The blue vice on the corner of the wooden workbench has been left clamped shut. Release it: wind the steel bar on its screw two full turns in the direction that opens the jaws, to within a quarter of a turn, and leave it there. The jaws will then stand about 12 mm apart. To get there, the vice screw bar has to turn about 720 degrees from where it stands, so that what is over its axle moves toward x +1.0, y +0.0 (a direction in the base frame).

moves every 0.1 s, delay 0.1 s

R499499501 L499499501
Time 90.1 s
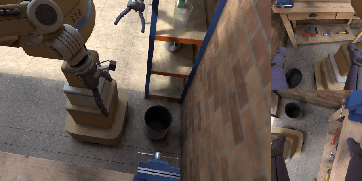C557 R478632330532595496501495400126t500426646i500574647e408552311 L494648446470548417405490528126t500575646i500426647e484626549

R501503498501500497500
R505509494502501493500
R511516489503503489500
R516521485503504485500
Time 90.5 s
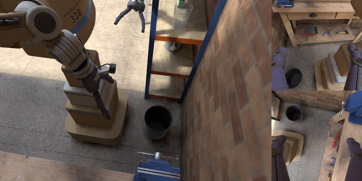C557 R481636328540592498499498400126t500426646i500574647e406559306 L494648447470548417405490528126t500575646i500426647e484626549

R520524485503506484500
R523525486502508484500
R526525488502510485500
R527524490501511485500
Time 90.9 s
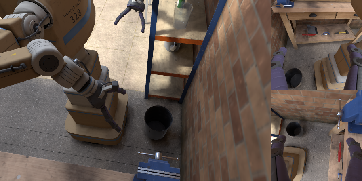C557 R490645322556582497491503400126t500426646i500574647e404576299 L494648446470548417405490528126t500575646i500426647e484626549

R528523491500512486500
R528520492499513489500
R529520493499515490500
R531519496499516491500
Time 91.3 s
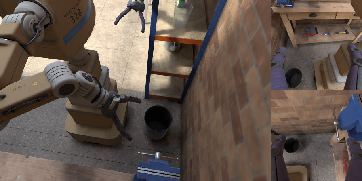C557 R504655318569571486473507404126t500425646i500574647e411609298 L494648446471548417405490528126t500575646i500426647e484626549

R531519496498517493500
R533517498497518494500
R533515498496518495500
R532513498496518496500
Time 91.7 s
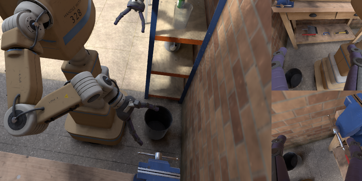C557 R518663315569565468452508413126t500425646i500574647e426628306 L494648446471548417405490528126t500575646i500426647e484626549

R532513498496519497500
R531512499495520498500
R529511499495519499500
R527509499494518499500
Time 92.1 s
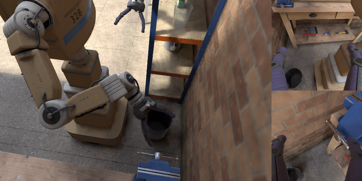C557 R531669314559561447431505428126t500425646i500574647e442634317 L494648446471548417405490528126t500575646i500426647e484626549

R522506498495515500500
R517504498496512500500
R509501498497507500500
R503499499
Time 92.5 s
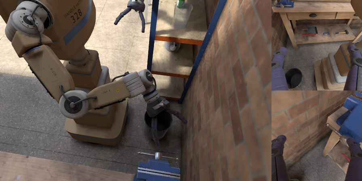C557 R538672313549558435420500440126t500425646i500574647e452632322 L494648446470548417405490528126t500575646i500426647e484626549

hold
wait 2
R499498500
hold
R498496500
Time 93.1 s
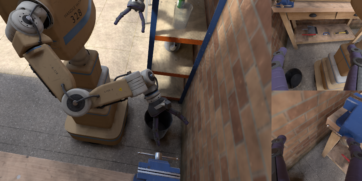C557 R539672313548557434419500441126t500425646i500574647e454631323 L494648446470548417405490528126t500575646i500426647e484626549

hold
hold
hold
R506500499
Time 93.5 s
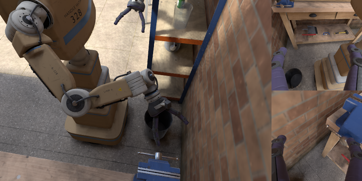C557 R539671313548557434419500441126t500425646i500574647e453632323 L494648446470548417405490528126t500575646i500426647e484626549

R514502496
R521504491
R523506487
R522506482
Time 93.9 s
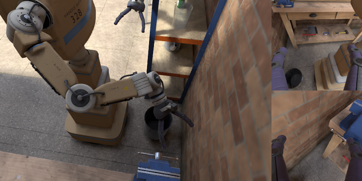C557 R545673310548557434419500441126t500425646i500574647e458627324 L494648446470548417405490528126t500575646i500426647e484626549

R518506478
R512507479
R507510484
R505514491
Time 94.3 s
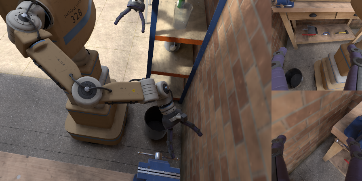C557 R553677301548558434419500441126t500425646i500574647e463622326 L494648446470548417405490528126t500575646i500426647e484626549

R504518495
R502520498
R499523500
R495525501
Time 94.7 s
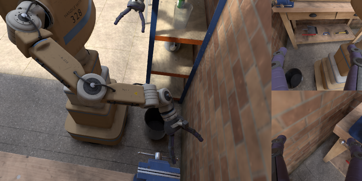C557 R555684299548557434419500441126t500425646i500576646e465623329 L494648447470548417405490528126t500575646i500426647e484626549

R491526502i500498501
R487522502
R483521502i500497501
R479518502
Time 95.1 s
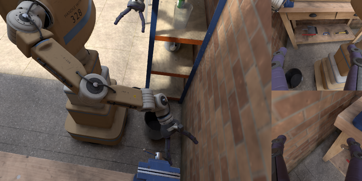C557 R551695300548557434419499441126t500426646i500572647e464628332 L494648447470547417405490528126t500575646i500426647e484626549

R477515502
R474510502i500503499
R473507502i500505498
R472502503i500508497
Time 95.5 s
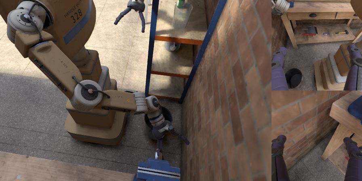C557 R544699301549558434420500440125t500426646i500567649e459630328 L494648447470547417405490528126t500575646i500426647e484626549

R472497503i500510496
R472492503i500511496
R474489502i500513495
R476485502i500514494
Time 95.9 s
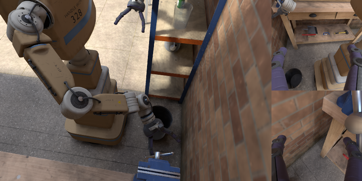C557 R534698303549558435420500440125t500426646i500568649e452629320 L494648447470547417405490528126t500575646i500426647e484626549

R478480502i500514494
R482477502i500513494
R486474502i500512494
R491472502
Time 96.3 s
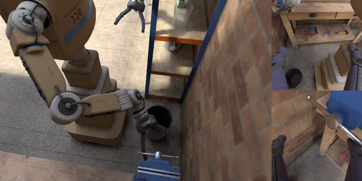C557 R526690305549558435419501441126t500425646i500577645e444628314 L494648446470548417405490528126t500575646i500426647e484626549

R495471502
R499471501i500505498
R502471500i500505498
R507473500i500503499
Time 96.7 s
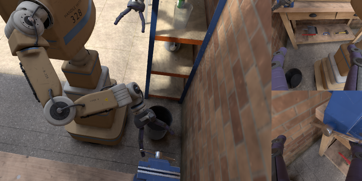C557 R526679305549558434419501441126t500425646i500581644e442631314 L494648446470548417405490528126t500575646i500426647e484626549

R511475500i500499500
R515478500i500497501
R517481500i500496501
R520485499i500495502
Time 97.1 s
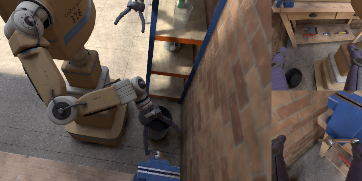C557 R532671305548558434419500441126t500425646i500580644e446632317 L494648446470548417405490528126t500575646i500426647e484626549

R522488498i500494503
R523492499i500493503
R523497499i500492503
R523502499i500491504
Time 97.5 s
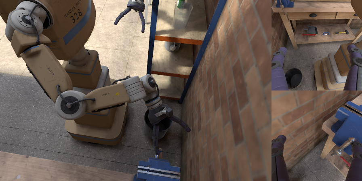C557 R540669304548558434419500441126t500425646i500580644e451628319 L494648446470548417405490528126t500575646i500426647e484626549

R522506498i500489505
R521510498i500488505
R519514498i500487505
R516518499i500487505
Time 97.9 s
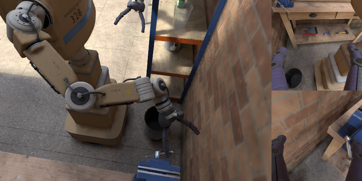C557 R550673302547558433419499442126t500425646i500578645e460623324 L494648446471548417405490528126t500575646i500426647e484626549

R513520499i500487505
R509520499i500487505e512499514
R505517500i500487505e510499512
R501511501e506500508
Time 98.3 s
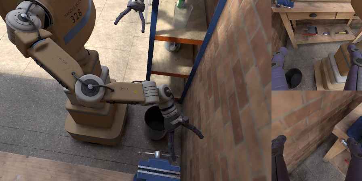C557 R555681301548557433419499441126t500426646i500573647e465623329 L494648446470548417405490528126t500575646i500426647e484626549

hold
Ri500494502
Ri500497501
R499500501i500498500
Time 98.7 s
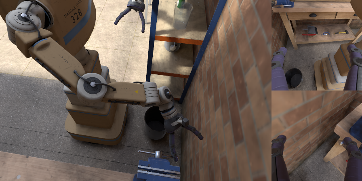C557 R555682301548557434419500441126t500426646i500568649e465623329 L494648446470548417405490528126t500575646i500426647e484626549

R499507501i500499500
R498514501i500501500
R495521501i500501500
R492523500i500502499
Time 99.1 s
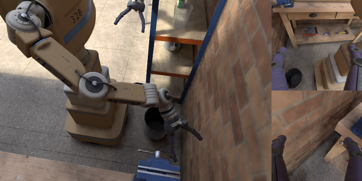C557 R555687301548557434419500441126t500426646i500570648e466624332 L494648447470548417405490528126t500575646i500426647e484626549

R488523501i500502499
R485521501
R481519501i500503499
R478517501i500504498
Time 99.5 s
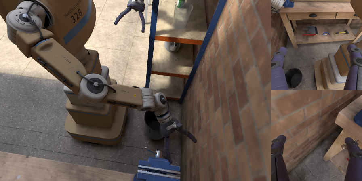C557 R550696302548558434420499441126t500425646i500570648e464628331 L494648447470547417405490528126t500575646i500426647e484626549

R475512501i500505498
R473508501i500506497
R472503502i500508497
R471500502i500509496
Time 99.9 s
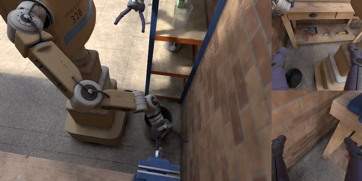C557 R543700303549558434420500440126t500425646i500568649e459630327 L494648447470547417405490528126t500575646i500426647e484626549

R472495502i500511496
R473490501i500512495
R475485502i500513495
R477482501i500513494
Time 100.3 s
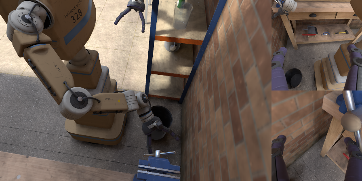C557 R532697305549558435420501440126t500426646i500570648e450629318 L494648447470547417405490528126t500575646i500426647e484626549

R481479501i500513494
R485475501
R489473501
R493472501
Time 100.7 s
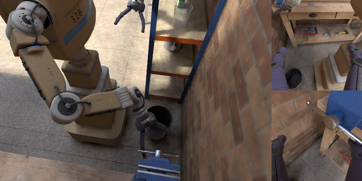C557 R526690307549558435420501441126t500425646i500578645e446628315 L494648446470548417405490528126t500575646i500426647e484626549

R498472501i500504498
R501472501i500504498
R505472500i500503498e499511507
R509474499i500501499
